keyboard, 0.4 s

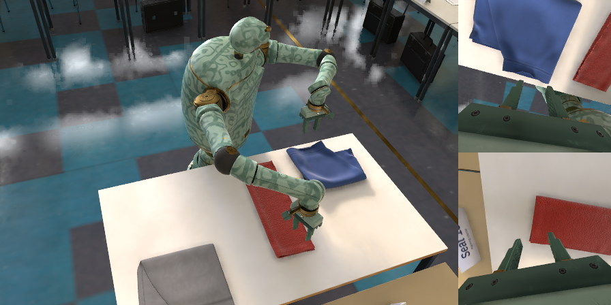R 308 1222 852, 1 100 -4, -62 4 78, 52. L 402 1180 1366, 0 100 1, -92 0 -39, 45. Base. Camera 2150, 3 70 71, 100 -4 0

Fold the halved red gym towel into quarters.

R> a5 f30 w2 i4 e11 j1 z3
